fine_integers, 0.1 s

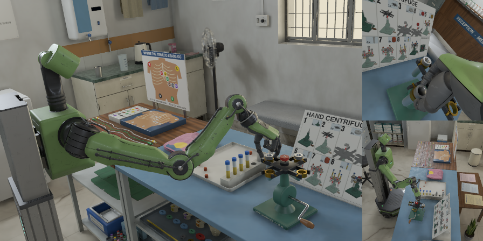R 627 -475 206, 1 1 -100, 64 -77 0, 19, tips 14 23 124, 15 70 125, 6 45 63, -10 43 56. Base. Camera -231 -1355 791, 48 81 -33, 84 -53 -10
62729,-47479,20556,-29549,-10602,-234,1933,1423,2293,12398,1482,6970,12497,607,4481,6302,-984,4307,5594,0,0,0

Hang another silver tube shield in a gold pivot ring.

63038,-47202,21920,-29346,-11113,-171,2303,1474,2109,12390,1481,7409,12511,607,4420,6869,-983,4096,6160,0,0,-2
